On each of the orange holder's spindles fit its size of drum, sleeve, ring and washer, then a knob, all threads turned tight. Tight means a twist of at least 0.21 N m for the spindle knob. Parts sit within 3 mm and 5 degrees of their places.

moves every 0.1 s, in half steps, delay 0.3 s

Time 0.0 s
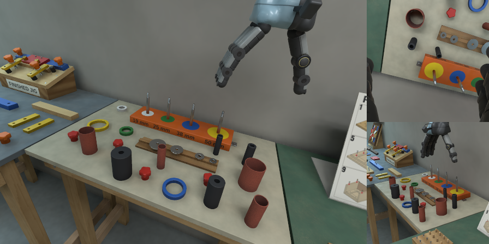C529 R548524355500600500400500508152t500408676i530590678m500590678r470590678e475400284

hold
Ri500503499r500503499
Ri500513494r500513494
Ri500520490r500520490
Ri500528482r500528482
Ri500522485r500522485
Ri500515489r500515489
Ri500508494r500508494
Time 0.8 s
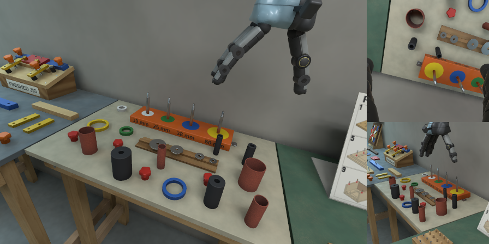C529 R548524355500600500400500508152t500408676i530605672m500590678r470605672e475400284

hold
hold
R496502500t500504500m500497500
R488506499500498500500t500507500m500493500
R480510498t500510500m500490500
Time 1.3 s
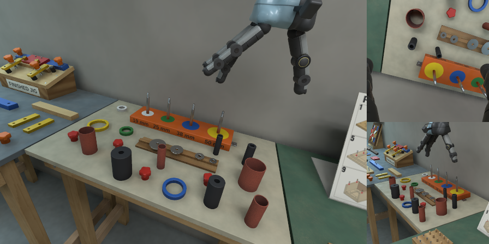C529 R548524355500600500400500508152t500407676i530624658m500590678r470624658e475400284

R474512495500496500500t500511500m500489500
R466518494500496500500t500510499m500490499
R459522493500496500500t500508499m500490499
R451526492500494502500t500507499m500490499
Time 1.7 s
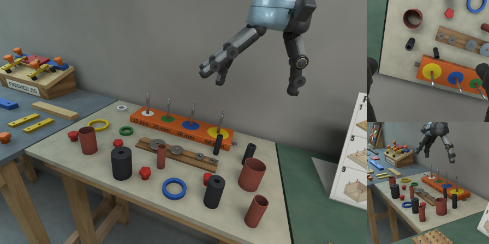C529 R545526355500600500400500507142t500416676i530623658m500581679r470623658e474399284

R449526492500494502500t500506500m500489500
R449528490500494500500t500507500m500489500
R447530492500494500500t500507500m500488500
R445528491500492502500t500508500m500488500
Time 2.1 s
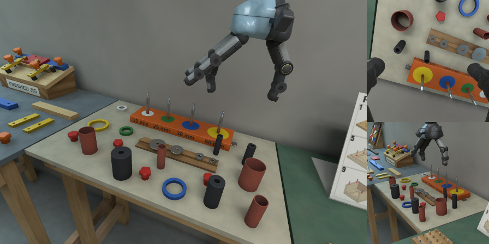C529 R537530353499600500400499503120t500426676i530623658m500568678r470623658e471397283

R447528492500492502500t500509500m500488500
R449528492500494500500t500509500m500488500
R447528490500494500500t500509500m500488500
R447528492500494502500t500509500m500495500
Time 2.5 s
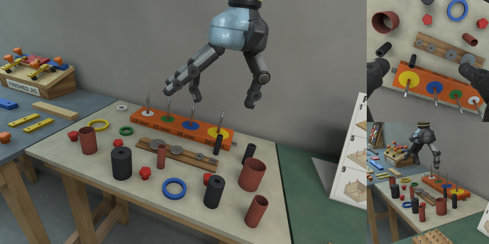C529 R526536351499600500400499498098t500433676i530623658m500555678r470623658e467395283

R449528492500494502500t500509500m500495500
R449530492500494502500t500509500m500496500
R447528492500492500500t500510500
R447528490500492500500t500511500
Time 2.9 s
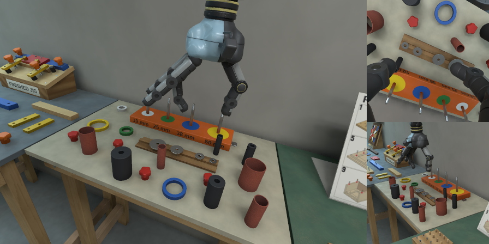C529 R515542349499600500400499494078t500442676i530623658m500544678r470623658e464393283

R447528490500494502500t500503500i500501499m500495500r500501499
R447528492500494502500t500511498i500498501m500481496r500498501
R447528492500494502500t500502500i500501499m500501500r500501499
R447528492500494500500t500502500m500502501
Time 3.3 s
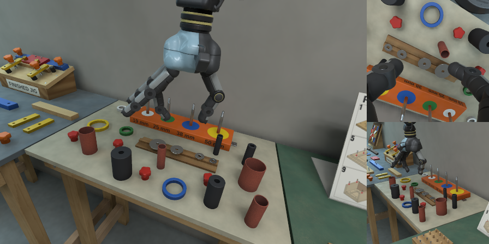C529 R505548347499600500401499489064t500453676i530623658m500540678r470623658e461392284

R449528492500494500500t500500501m500510502
R449528492500492500500i500505496r500505496
R447528492500492502500t500501500m500503500
R447528492500494502500i500502498r500502498
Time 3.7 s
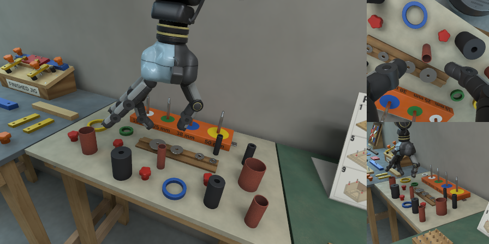C529 R494554346498600500401498485056t500457676i530621660m500536678r470621660e460392285

R447528492500494502500
R449528492500494500500
R453526492500494500500
R459524493500494500500
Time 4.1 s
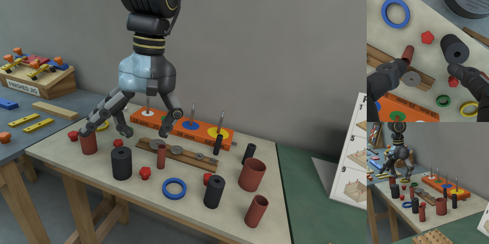C529 R483560344498600500402498480059t500458676i530624657m500539678r470624657e458392288

R464520494
R472514495500496502500
R478510495
R488506499
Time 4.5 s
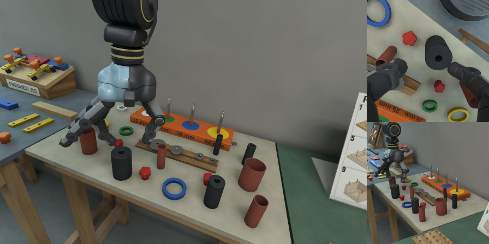C529 R474565342498600500403498476059t500458676i530624657m500540678r470624657e457392292

R494504499
hold
hold
hold
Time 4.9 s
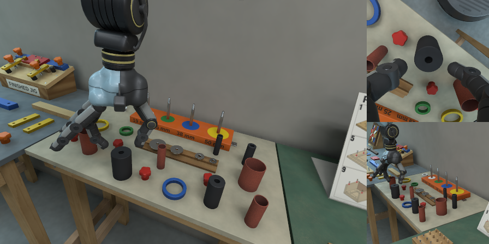C529 R470567342497600499403497475059t500458676i530624657m500540678r470624657e457393294

R498520502
R496534502
R498524500
R500500500
R498504498500498498500
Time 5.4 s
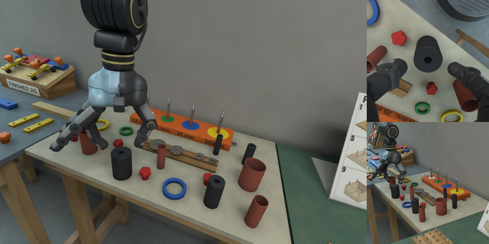C529 R470568342497600499403497475059t500458676i530624657m500540678r470624657e458394295

R500524500
R500534502
R502526500
hold
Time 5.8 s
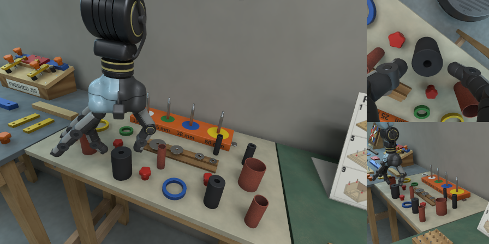C529 R470571342498600499403497475059t500458676i530624657m500540678r470624657e459395298

R500504500
hold
Rt500502500m500498500
Rt500505500m500495500
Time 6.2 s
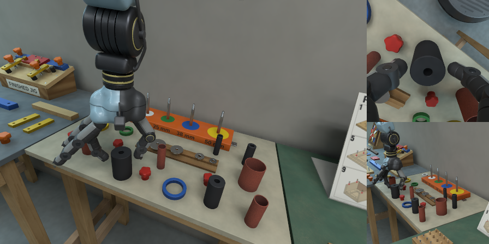C529 R470576342498600499403497474059t500458676i530624657m500540678r470624657e462398303

hold
Rt500505500m500495500
Rt500505500m500495500
Rt500505500m500495500
Rt500505500m500499500
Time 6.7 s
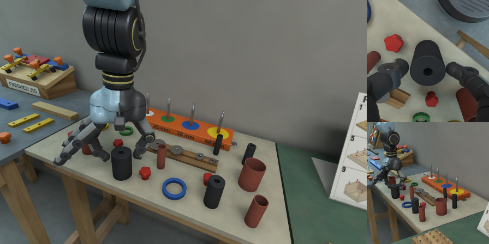C529 R470576342498600499403498474052t500461676i530624657m500536678r470624657e462398303

Rt500504499i500499501m500493498r500499501
Rt500508497i500494505m500486496r500494505
Rt500512496i500493506m500479494r500493506
Ri500492506r500492506
Rt500513497i500492506r500492506
Ri500492506r500492506
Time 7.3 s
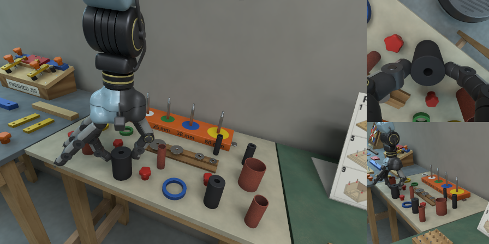C529 R470576342498600499403498474045t500465676i530623658m500533678r470623658e462398303

Ri500492505r500492505
Ri500492505r500492505
Ri500492505r500492505
R500492500i500492505r500492505
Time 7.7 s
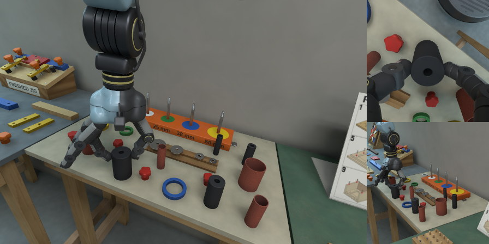C529 R470576342498600499403498474042t500466675i530612667m500531678r470612667e462398303

R500482500i500492505r500492505
R502466502
R507450505
R522434517
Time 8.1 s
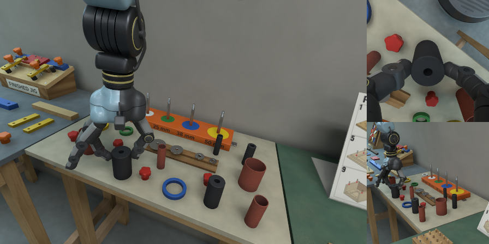C529 R470576342498600499403498474042t500466675i530603673m500531678r470603673e462398303

R541424529500498502500
R557424543
R570432553500498500500
R579442560500498500500
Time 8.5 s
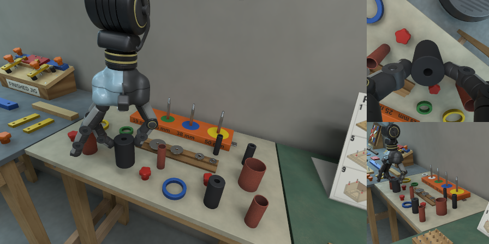C529 R473565344498600499403498474042t500466675i530598675m500531678r470598675e458393295

R583452562500496500500
R587460563
R587466563
R587470565500498498500
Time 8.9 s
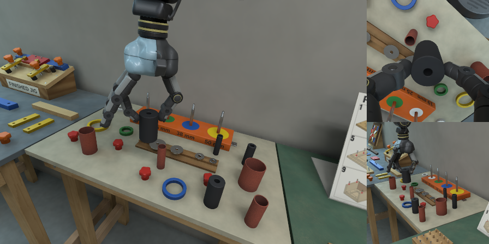C529 R487552355497600499404497472042t500466675i530598675m500531678r470598675e458392288

R589476565
R591480567500498500500
R591482567502498500500
R591484565502498498500
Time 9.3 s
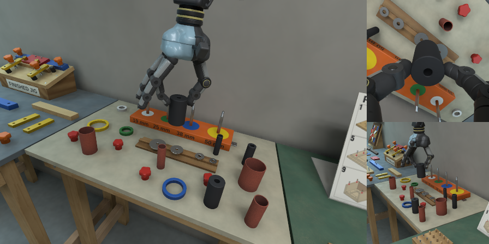C529 R505545368497600499404497471042t500466675i530598675m500531678r470598675e466397291

R591488565
R589492567500498498500
R585498565500496498500
R574504553
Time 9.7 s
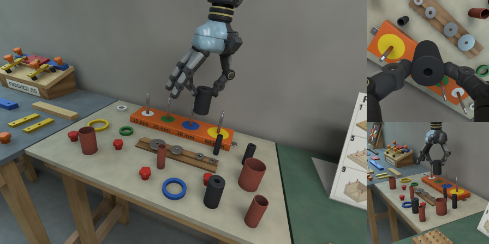C529 R523542381497600499405497469042t500466675i530598675m500531678r470598675e478405297

R554508539
R531508524
hold
R502500502
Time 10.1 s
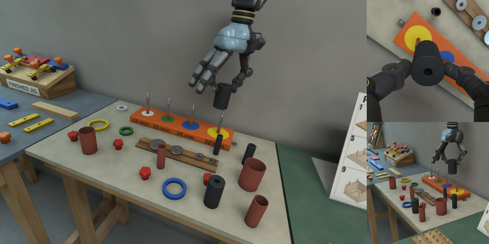C529 R539542393497600498405496468042t500466675i530598675m500531678r470598675e488417306

hold
hold
R502506498502500500500
R502514496
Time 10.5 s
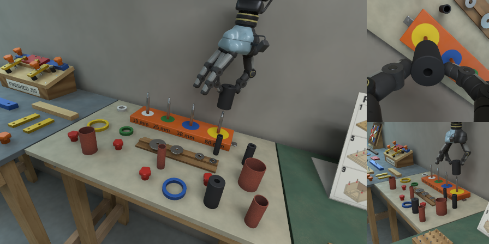C529 R542543395498600499405497468042t500466675i530598675m500531678r470598675e490420308

R502520496
R502522498
R500522500
R500524500
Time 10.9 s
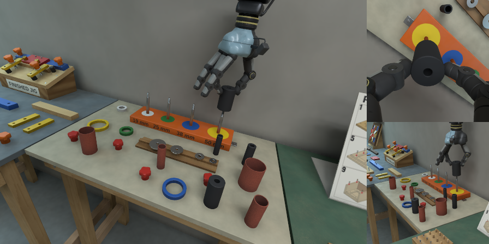C529 R543545395497600500405497468042t500466675i530598675m500531678r470598675e491421308

R500524500
R500522500
hold
R498504500
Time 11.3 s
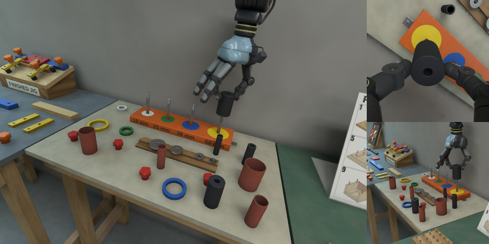C529 R543549395497600500405497468042t500466675i530598675m500531678r470598675e492423309

hold
hold
hold
R500514500
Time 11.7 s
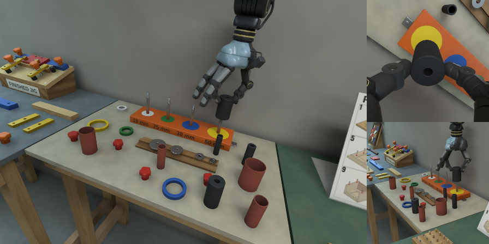C529 R543552395497600500405497468043t500466676i530598675m500532678r470598675e493424310

R500534500
R500554500
R500558500
R500554500
R500546500
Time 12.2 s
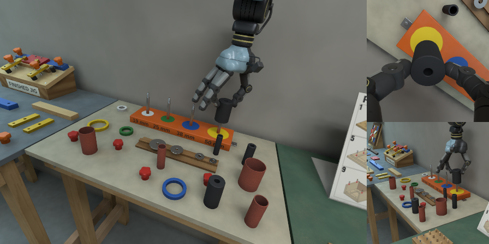C529 R543557395497600499405497468043t500466676i530598675m500532678r470598675e494425310

R500532500
R500520500t500509498m500485496
R500508500t500503499m500495499
Rt500499500m500501500
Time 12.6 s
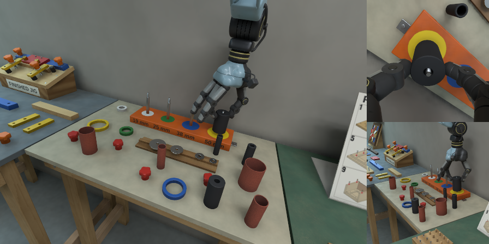C529 R543567395497600499405497468043t500466676i530598675m500532678r470598675e497430313

hold
Rt500499500
Rt500499500m500501500
Rt500497500m500503500
Rt500494500i500509495m500506500r500509495
Ri500515491m500505500r500515491
Rt500497500i500519487m500503500r500519487
Ri500517488r500517488
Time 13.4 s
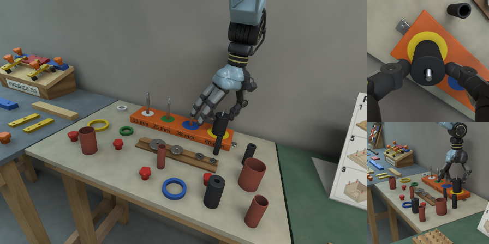C529 R543569395497600500405497468048t500463676i530598675m500535678r470598675e497432314

hold
Ri500508494r500508494
Ri500504496r500504496
hold
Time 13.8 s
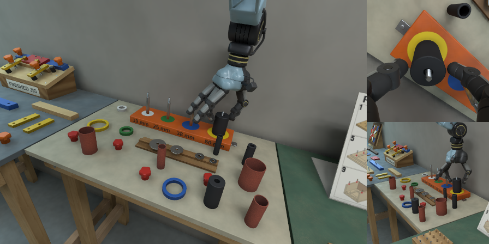C529 R543569395497600500405497468057t500459676i530614666m500539678r470614666e497432314

Ri500503497r500503497
R500490500i500503497r500503497
R500470500i500503497r500503497
R498448498t500503500i500504496m500497500r500504496
